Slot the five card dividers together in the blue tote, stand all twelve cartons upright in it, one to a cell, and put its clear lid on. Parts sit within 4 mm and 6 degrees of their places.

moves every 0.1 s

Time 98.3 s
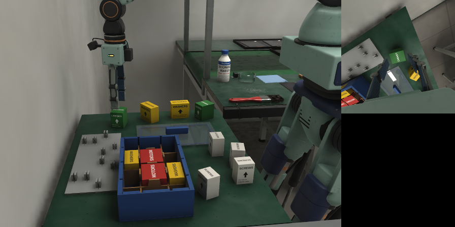C522 R459588499500600500512500599066e525460492

R499517499
R499517499500500499500
R500510500
R501505500
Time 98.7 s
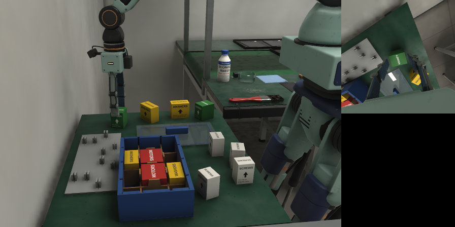C522 R459594498501600500512500599066e523465492

hold
hold
R500500500500500500479
hold
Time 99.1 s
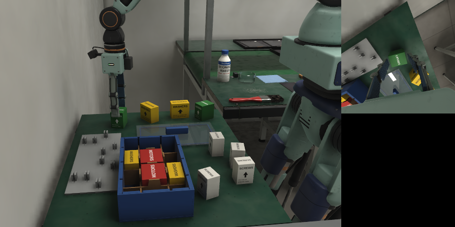C522 R459595498501600500512500599066e523465492

hold
hold
hold
hold
hold
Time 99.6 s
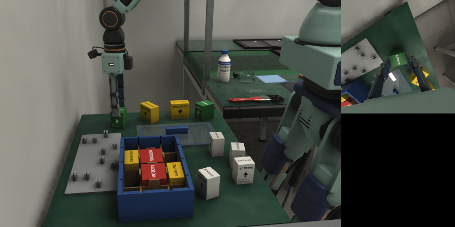C522 R459595498501600500512500599052e523465492

R500500501500500500490
hold
hold
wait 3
R500486496
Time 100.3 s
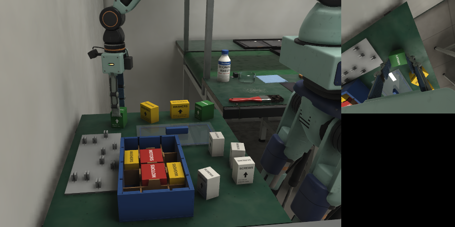C522 R459595498501600500512500599052e523465492

R502472491500499500500
R507464478500495500500
R511467464500490500500
R513474454500482500500
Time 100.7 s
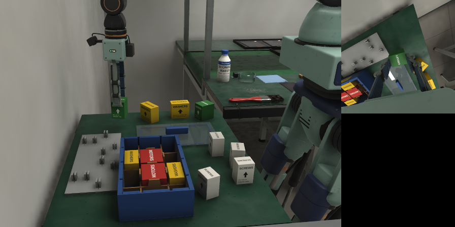C522 R461582490499600500505500600052e528453488

R515482449500474499500
R515489447500471499500
R515493448500470499500e505489486
R516495446500469499500e504492486
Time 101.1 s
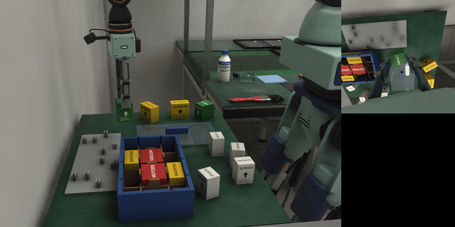C522 R468576467500600500464500593052e531446480

R516495446500469499500
R516495447500470500500
R516495447499470500500
R516496446499469499500
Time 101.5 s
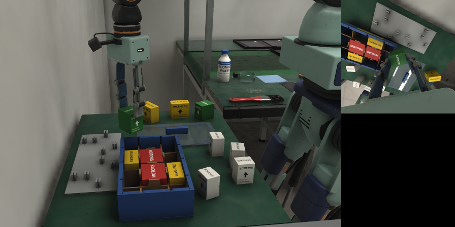C522 R475574447500600501430499571052e533443472

R516496446500469499500
R516496446500469500500
R516495446499470500500
R516495447499471500500
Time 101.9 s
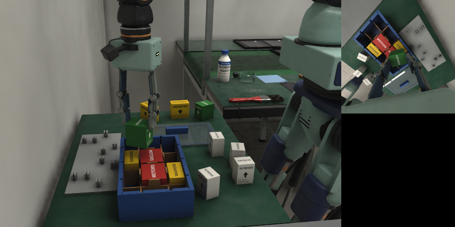C522 R483572424500600501405500532052e533443464

R515496447500471500500
R516497447500476500500
R515500450499484500500
R512508461499492500500e494513480
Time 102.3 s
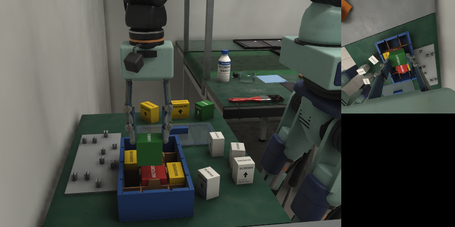C522 R491571399500600501400500492052e532446453

R508514473499497500500
R504514486
R501509495
R500504500
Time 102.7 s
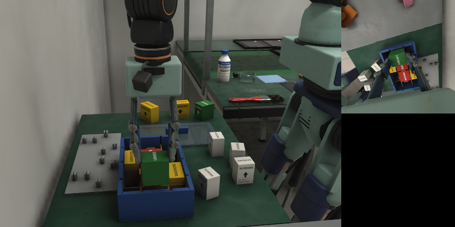C522 R493576391500600500401500489052e530451448

hold
hold
hold
R500500500
R500500500501500500500
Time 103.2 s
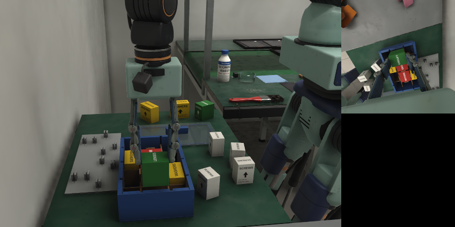C522 R493577392500600500401500489052e530451449

hold
hold
hold
R500501500
R499503499
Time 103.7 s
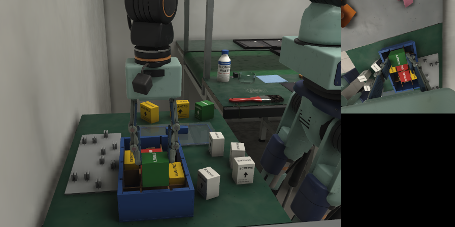C522 R493577392500600501401500489052e530451448

R499504499501500499500
R500505500
R500506500500500500500
R500506499
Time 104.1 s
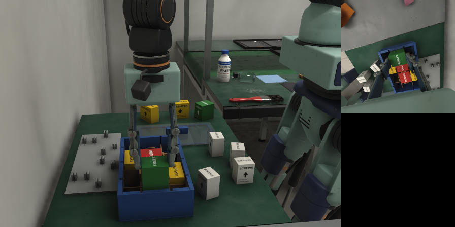C522 R493579391501600501401501489052e529453447

R500505499
R500505500
R500505501
R500506501
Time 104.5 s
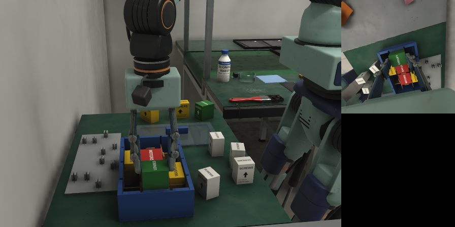C522 R493581391501600501401501489052e529454446

R500506500
R500506500
R500505500
R500505500
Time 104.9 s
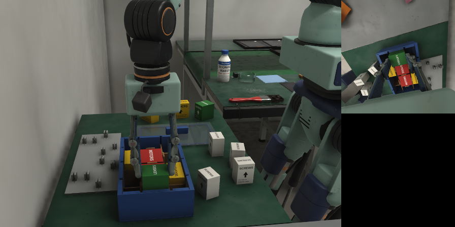C522 R493584391501600501401501489052e528455446

R500504500
R500502500
hold
hold
R500508500
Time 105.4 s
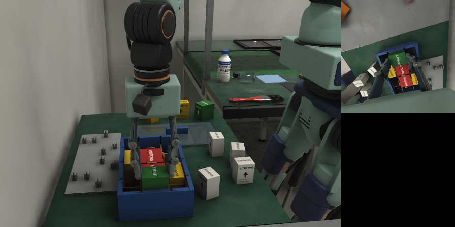C522 R493585391501600501401501489052e528456445

R500516500
R500520500
R500518500
R501512501
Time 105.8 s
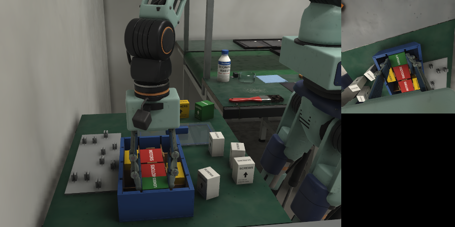C522 R493592391501600502401501489052e526461443

R500506500500500501510
hold
R500501500
hold
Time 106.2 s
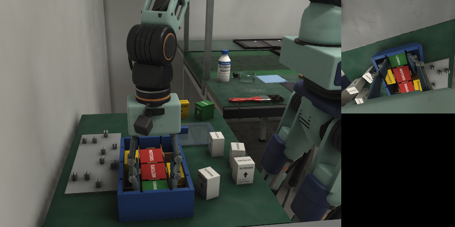C522 R493594391500600502401501489062e526461443

hold
hold
R500488508
R499478518500501499500
R498478534500504500500
